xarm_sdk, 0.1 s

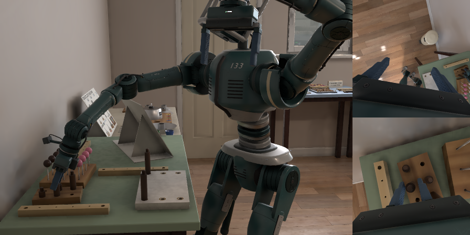R 672 -264 66, 33 -23 -92, -58 -81 0, 34. L 451 352 508, 20 8 -98, 42 -91 1, 110. Base. Camera 1102 1010 567, -59 -78 -21, -80 60 -2
right.set_servo_cartesian([672.1, -263.9, 66.5, -180.0, -23.7, -35.6])
right.set_gripper_position(259)
left.set_servo_cartesian([451.4, 351.7, 507.9, 179.5, -12.3, 25.1])
left.set_gripper_position(850)
base.move(0.0, 0.0, 0.0)

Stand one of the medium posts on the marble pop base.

right.set_servo_cartesian([672.2, -263.9, 67.1, -179.9, -23.8, -35.6])
right.set_gripper_position(105)
base.move(-0.2, 0.0, 0.0)
